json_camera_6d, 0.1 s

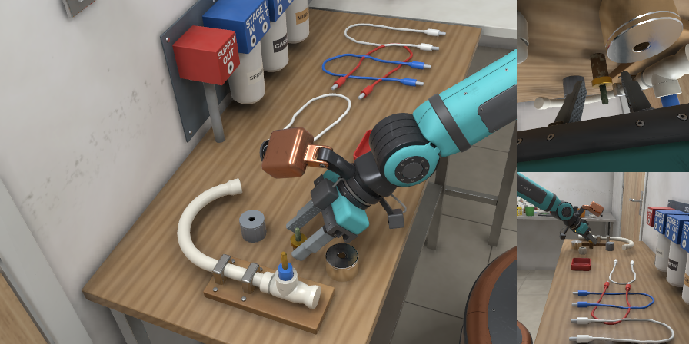R 64 107 937, -64 62 45, 11 66 -74, 50. Camera 755, -11 -74 -67
{"arm": {"position": [0.064, 0.107, 0.937], "rotation": [0.759, 0.429, 0.490, 0.109, 0.658, -0.745], "gripper": 0.050}}

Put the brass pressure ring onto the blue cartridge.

{"arm": {"position": [0.063, 0.107, 0.936], "rotation": [0.758, 0.430, 0.490, 0.109, 0.658, -0.745], "gripper": 0.010}}
